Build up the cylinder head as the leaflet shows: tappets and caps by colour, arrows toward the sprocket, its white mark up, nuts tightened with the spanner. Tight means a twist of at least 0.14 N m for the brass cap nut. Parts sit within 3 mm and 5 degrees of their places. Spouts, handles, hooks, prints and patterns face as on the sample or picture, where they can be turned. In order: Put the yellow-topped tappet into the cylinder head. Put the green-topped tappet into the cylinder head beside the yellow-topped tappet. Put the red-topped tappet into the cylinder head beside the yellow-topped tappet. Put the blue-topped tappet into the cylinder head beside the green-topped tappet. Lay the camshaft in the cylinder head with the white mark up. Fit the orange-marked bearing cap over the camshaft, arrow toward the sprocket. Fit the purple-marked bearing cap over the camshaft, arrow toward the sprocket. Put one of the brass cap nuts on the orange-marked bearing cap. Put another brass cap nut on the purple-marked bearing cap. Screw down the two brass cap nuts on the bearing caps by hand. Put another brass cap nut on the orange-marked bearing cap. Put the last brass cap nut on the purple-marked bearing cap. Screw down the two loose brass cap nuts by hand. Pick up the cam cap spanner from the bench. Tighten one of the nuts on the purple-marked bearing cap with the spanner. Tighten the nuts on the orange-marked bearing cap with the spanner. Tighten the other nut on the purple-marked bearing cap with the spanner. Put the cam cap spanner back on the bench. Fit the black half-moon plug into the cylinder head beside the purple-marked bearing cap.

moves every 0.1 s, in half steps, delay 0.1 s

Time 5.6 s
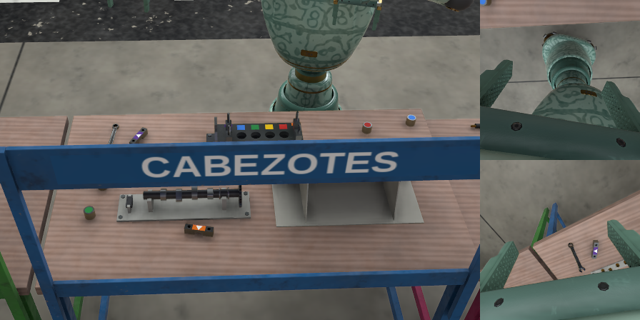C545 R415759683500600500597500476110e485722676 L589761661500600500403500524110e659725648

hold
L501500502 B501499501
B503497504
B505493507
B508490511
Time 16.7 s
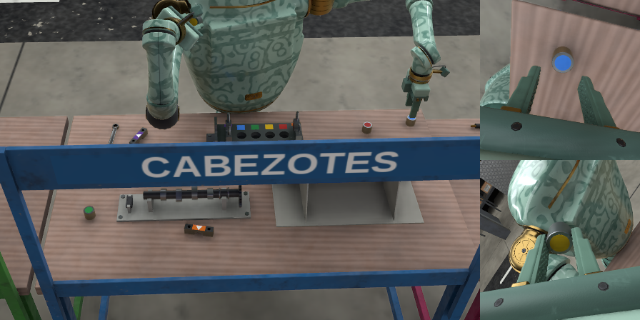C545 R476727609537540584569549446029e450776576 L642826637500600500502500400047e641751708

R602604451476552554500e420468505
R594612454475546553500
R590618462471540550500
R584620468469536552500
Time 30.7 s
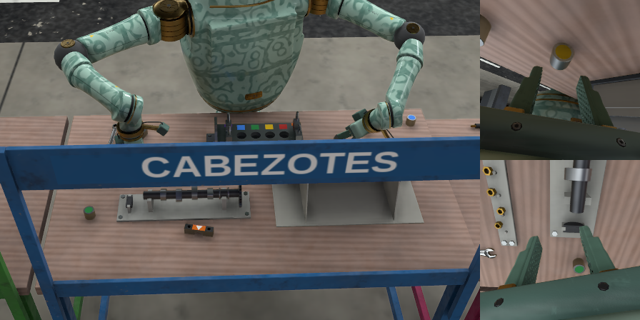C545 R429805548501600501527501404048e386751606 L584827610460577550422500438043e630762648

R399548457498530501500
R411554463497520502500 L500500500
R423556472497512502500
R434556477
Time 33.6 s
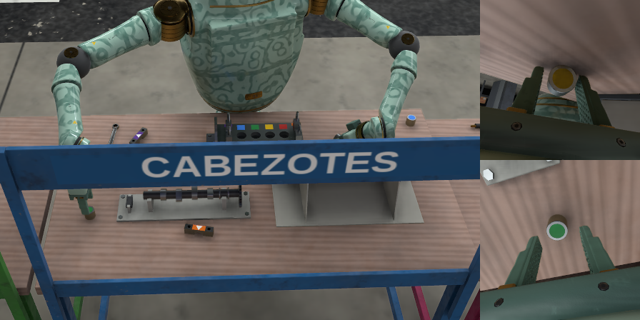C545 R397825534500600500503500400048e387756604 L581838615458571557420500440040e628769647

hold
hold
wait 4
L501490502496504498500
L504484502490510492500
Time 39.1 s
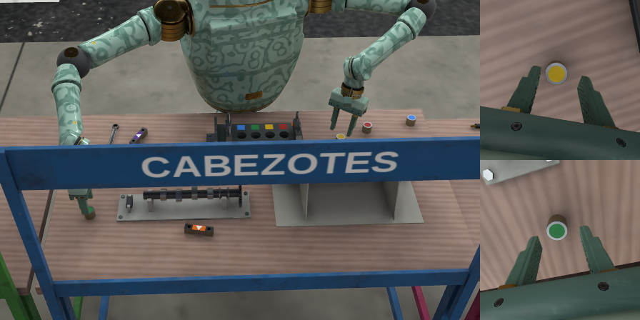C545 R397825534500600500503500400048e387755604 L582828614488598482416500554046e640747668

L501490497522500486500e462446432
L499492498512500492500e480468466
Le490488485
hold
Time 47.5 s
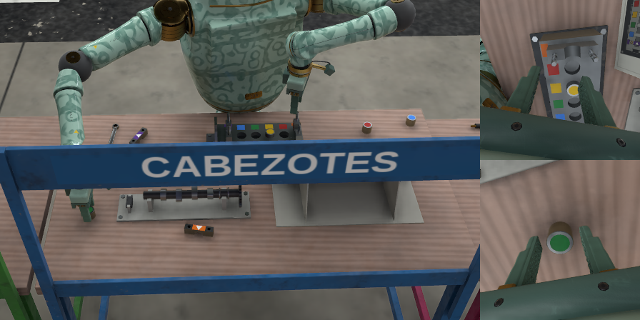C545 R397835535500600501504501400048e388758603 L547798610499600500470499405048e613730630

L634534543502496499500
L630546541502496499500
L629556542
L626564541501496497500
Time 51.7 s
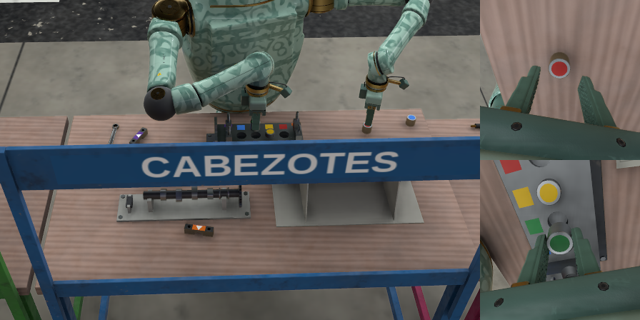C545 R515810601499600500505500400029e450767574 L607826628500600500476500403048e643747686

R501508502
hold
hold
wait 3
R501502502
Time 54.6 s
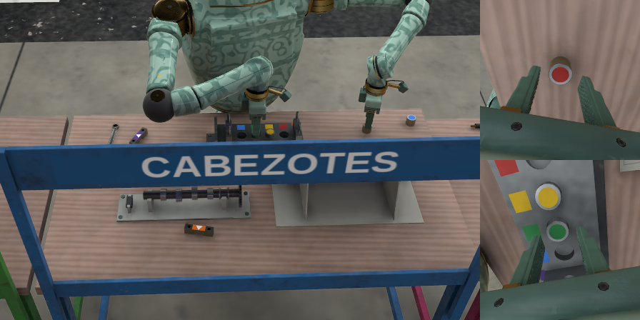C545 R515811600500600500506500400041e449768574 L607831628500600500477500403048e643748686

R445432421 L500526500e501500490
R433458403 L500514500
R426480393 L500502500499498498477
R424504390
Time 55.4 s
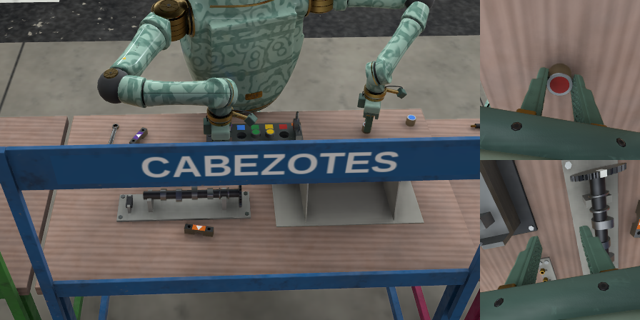C545 R488803560500600501506501400048e419755578 L607836628500600500477500403028e643749683

R449550426
R463540448
R478528467
R490514485
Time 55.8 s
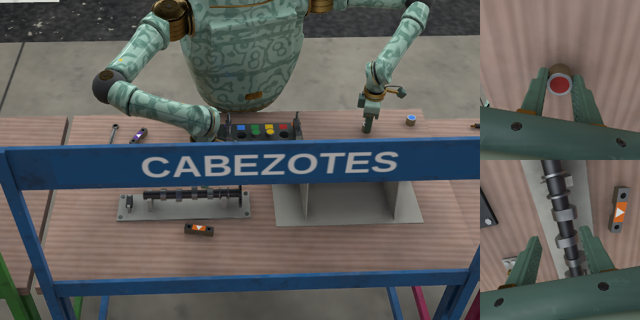C545 R478812545500600500506500400048e415758580 L607836628500600500477500403028e643749683

hold
R500500500
hold
L501496502
L498482501
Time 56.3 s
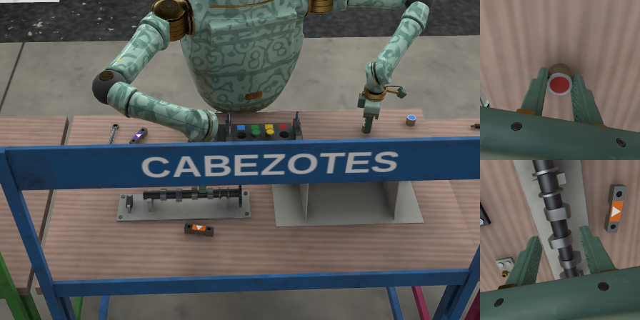C545 R477813544500600500506500400048e415758580 L607836628500600500477500403028e643749683

L494462499
L481434493
L462410487500502500500
L441396479
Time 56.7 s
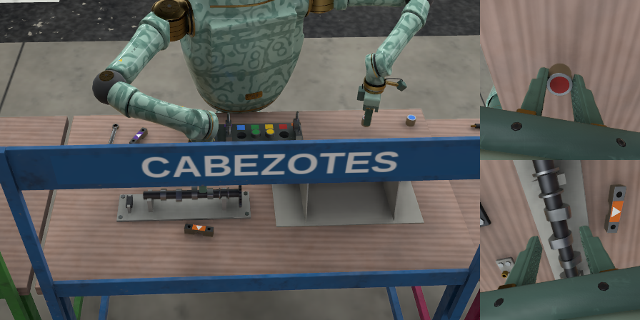C545 R478813544500600500506500400048e415758580 L604826627500600500477500403028e643747685

L425392473500504500500
L412394469
L404400468501504502500e470438412
L397406465501504502500
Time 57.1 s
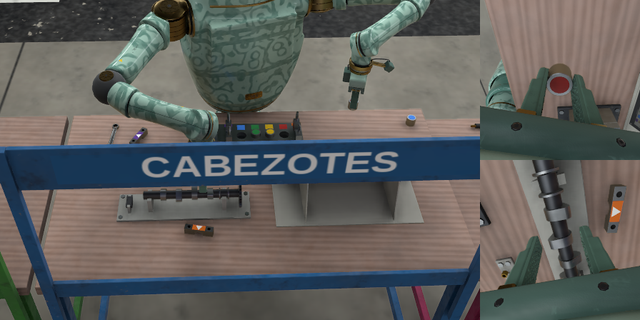C545 R477813544499600500506500400048e415758580 L591806622501600500475500403028e641738674

L392416461501504502500
L384428459500504500500
L376442458500506500500
L373472457
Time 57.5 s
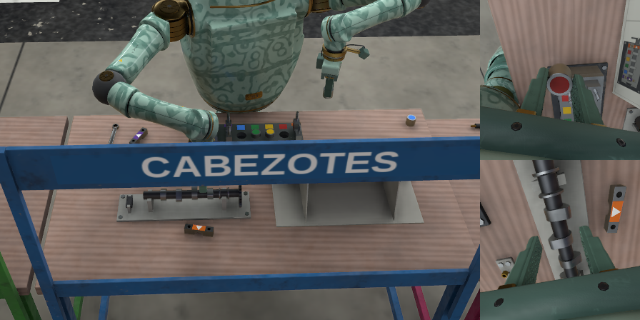C545 R478813544499600500506500400048e415758580 L565787613501600500472501404028e630725652

L376508455499504503500
L395556462499504503500
L420596469498504501500
L450612483
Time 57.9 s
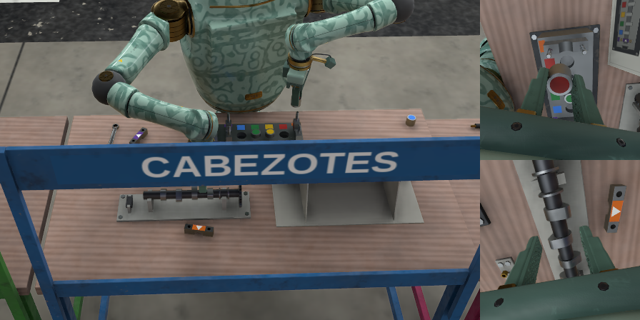C545 R477813544500600500506500400048e415758580 L542793605501600501469501405028e611724631

L474606491
L489580495
L494556499
L498528501
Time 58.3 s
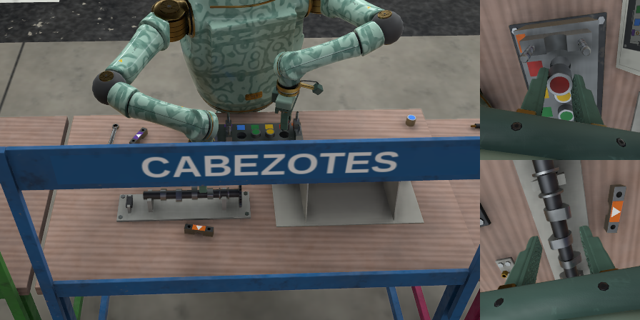C545 R478813544499600500506500400048e415758580 L537812603500600501468501405028e605737622

hold
hold
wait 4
L500502500
L500506500
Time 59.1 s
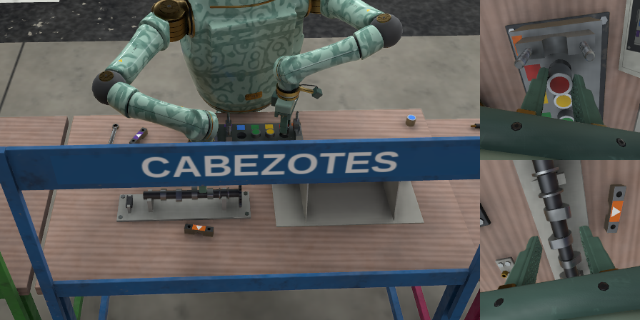C545 R477813544500600500506500400048e415758580 L536815603500600500468500405028e604739622

L500510500
L500508500
L500508500
L499508503
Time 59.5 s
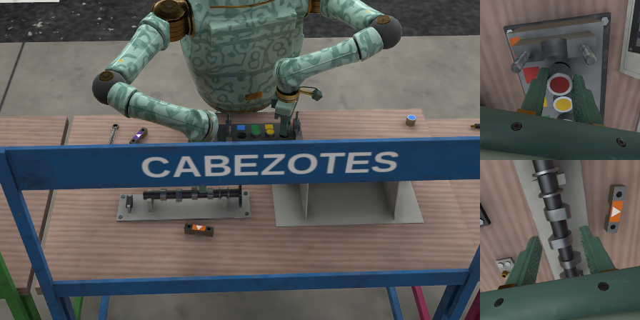C545 R477813544500600500506500400048e415758580 L536817603500600500468500405028e604740622

L499508503
L499508503
L500508500
L500508500
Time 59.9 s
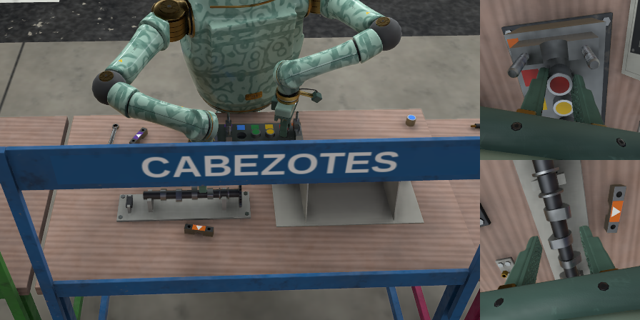C545 R477813544500600500506500400048e415758580 L536818603500600500468500405028e604741621

L500508500
L501508502
L501506502500500500512
hold
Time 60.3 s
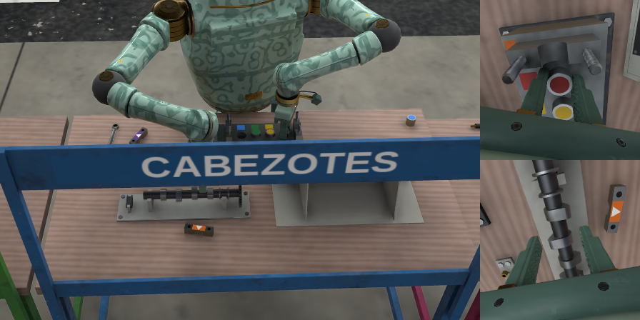C545 R477813544500600500506500400048e415758580 L536821603500600500468500405028e604743621

hold
L498500501
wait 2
L500484500
L501464502
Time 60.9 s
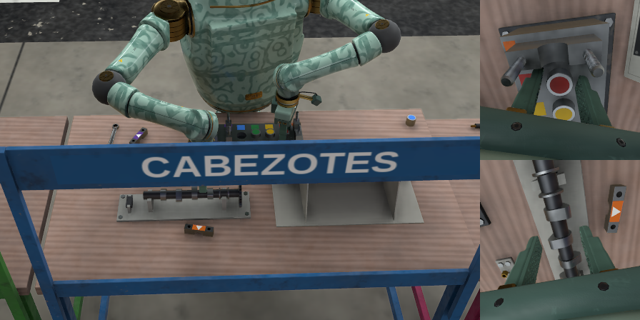C545 R477813544500600500506500400048e415758580 L536821603500600500468500405040e604743621

L502436503
L506412506500500500507
L523394509500498500500
L544392516501496502500
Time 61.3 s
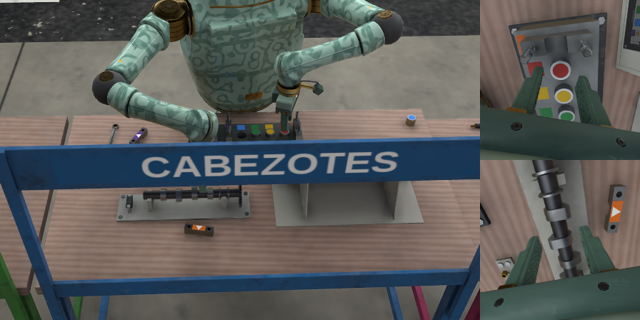C545 R477813544500600500506500400048e415758580 L537809603500600500468500405043e605735623

L578420527501494502500
L605462536500492500500
L620504540502490499500
L623532541502488499500
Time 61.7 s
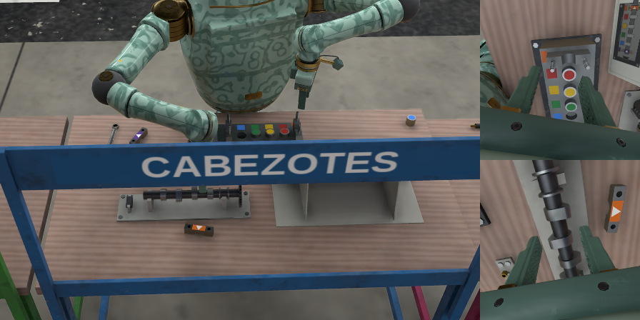C545 R477813544500600500506500400048e415758580 L552792608499600500472499404047e619726637

L621548537502488499500
L619556538502490499500
L618560540502490499500
L618562540499490498500
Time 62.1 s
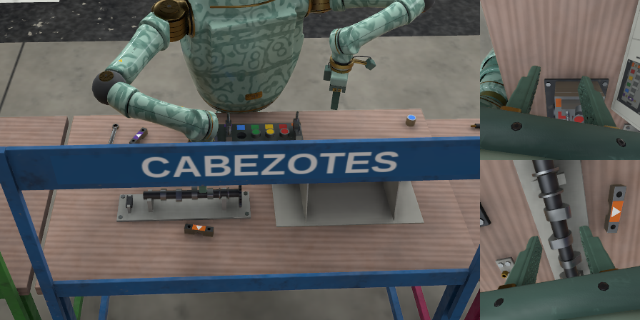C545 R477813544500600500506500400048e415758580 L577801615499600500480500402047e635733659

L615560539499490498500
L616560538501490497500
L618556537502488499500
L622554539502488499500
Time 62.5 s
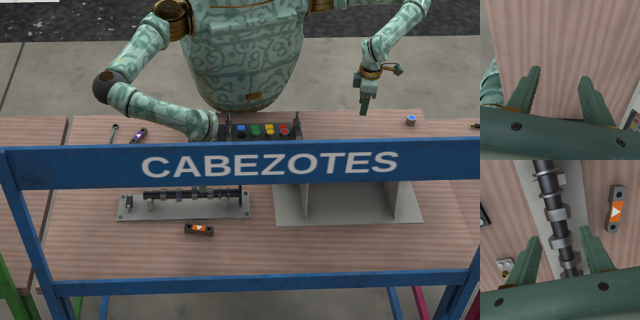C545 R478813544500600500506500400048e415758580 L599811622499600500486500401047e643742682

L620548540499490498500
L621542542499490498500
L611532537501490497500
L596524532501492497500
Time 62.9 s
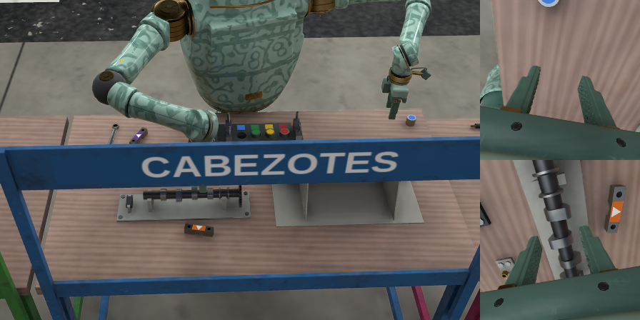C545 R478813544500600500506500400048e415758580 L624822630499600500494499400047e642749701

L572516525501494497500
L548510518
L524504511502498499500
hold
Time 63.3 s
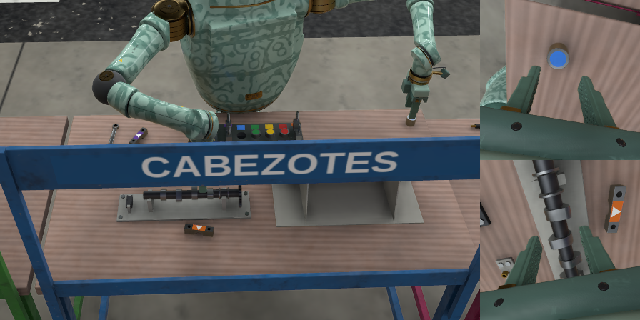C545 R478813544500600500506500400048e415758580 L642826636500600500499500400047e641751707

hold
L500500500
hold
L504508502499498498500
L505518504499496498500
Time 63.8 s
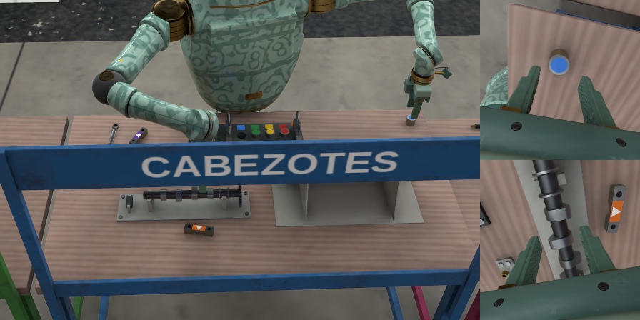C545 R478813544500600500506500400048e415758580 L644826636500600500500500400047e641751707

L506530506500494500500
L505534504
L504532502500496500500
L501524502
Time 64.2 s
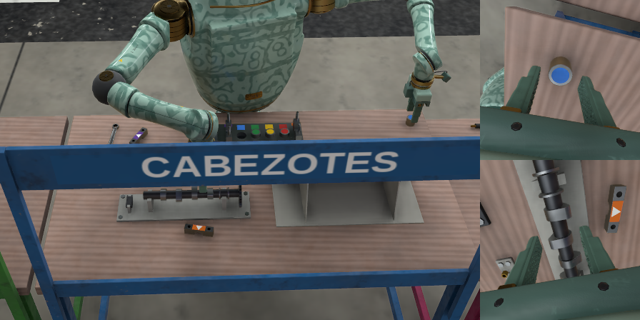C545 R478813544500600500506500400048e415758580 L645832637500600500503500400047e641751706

L500514500
hold
hold
L499498503500500500477
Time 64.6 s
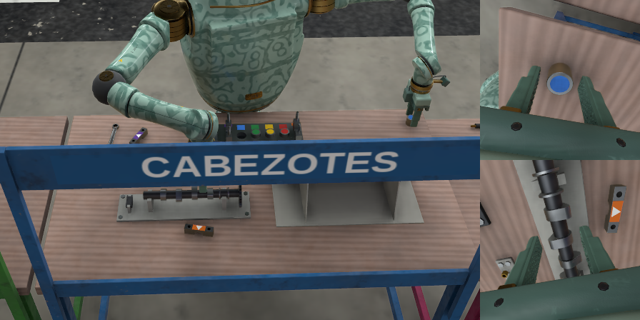C545 R478813544500600500506500400048e415758580 L645836637500600500504500400047e642751704

hold
L500498500
hold
hold
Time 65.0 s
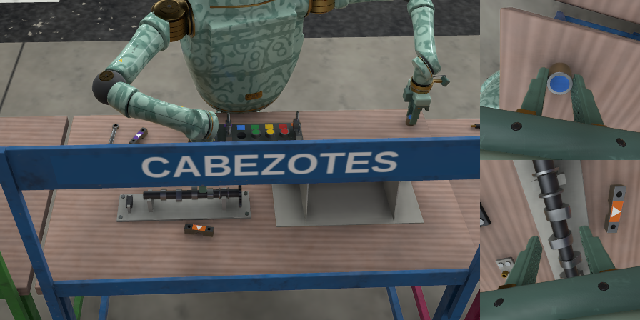C545 R478813544500600500506500400048e415758580 L645836637500600500504500400028e641751704

hold
L498482501
L493460500
L472436494
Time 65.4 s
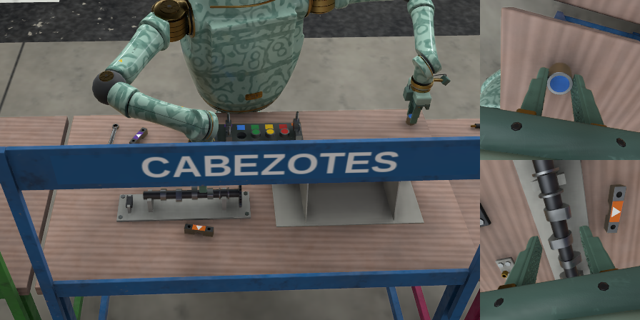C545 R478813544500600500506500400048e415758580 L645834637500600500504500400028e641751705

L446420488500502500500
L417416480
L394416474
L379426470
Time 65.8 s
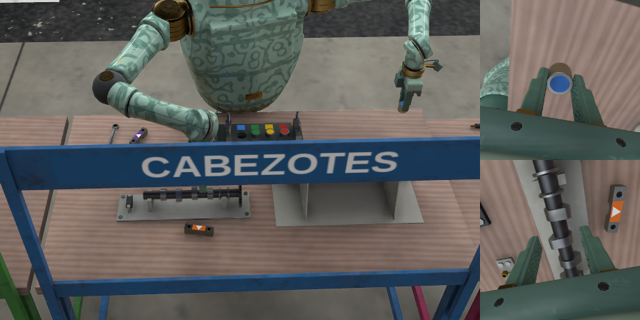C545 R478813544499600500506500400048e415758580 L632817634501600500503500400028e641750707

L374434469
L372442470e507464413
L369448469e500454395
L365454467501500502500e488454381
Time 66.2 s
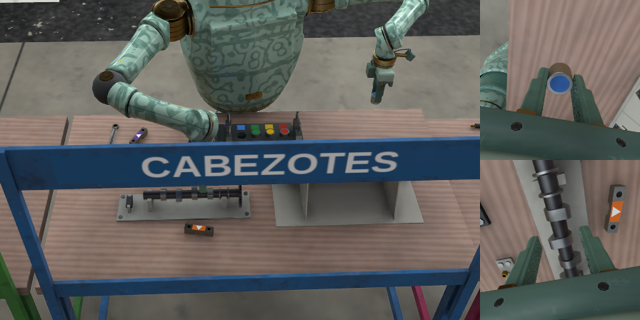C545 R478813544499600500506500400048e415758580 L606804627501600500503500400028e643745693

L362460467
L362466467
L362470467
L362476467
